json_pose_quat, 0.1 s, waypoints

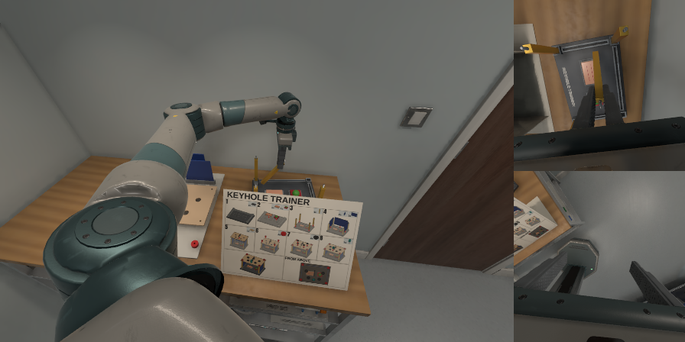R 467 -233 502, 0 0 -100, 0 -100 0, 128. L 630 482 185, -2 2 -100, 69 72 0, 15. Base. Head 47 41. Camera 113 63 722, 51 56 -66, 74 -68 0
{"right": {"position": [0.467, -0.233, 0.502], "rotation": [0.002, -1.000, 0.000, 0.001], "gripper": 0.128}, "left": {"position": [0.630, 0.482, 0.185], "rotation": [0.014, -0.375, -0.927, -0.007], "gripper": 0.015}, "base": [0.000, 0.000, 0.000], "head": [0.828, 0.715]}

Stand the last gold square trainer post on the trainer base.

{"right": {"rotation": [0.002, -1.000, 0.000, 0.000]}, "left": {"position": [0.723, 0.446, 0.209], "rotation": [-0.215, -0.357, -0.905, 0.084], "gripper": 0.000}, "head": [0.823, 0.713]}
